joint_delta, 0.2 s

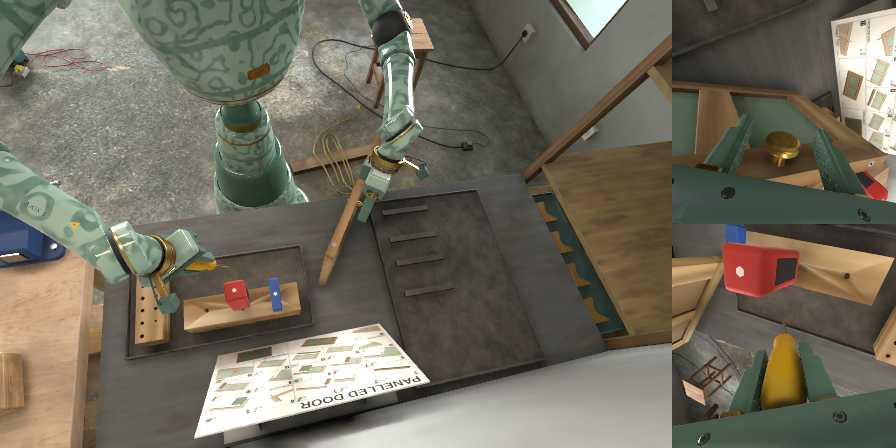R joints 69 63 -92 85 -94 71 -3, 436 -342 251, 0 39 -92, -6 -92 -39, 31. L joints 49 14 -56 71 77 -82 -85, 532 33 230, 20 -37 -91, 45 -78 42, 60. Torso joints 558. Base. Camera 743 -330 961, -27 34 -90, 62 78 11

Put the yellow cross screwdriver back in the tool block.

R551464438471399519423490 L500500500501501499500500 B500500500
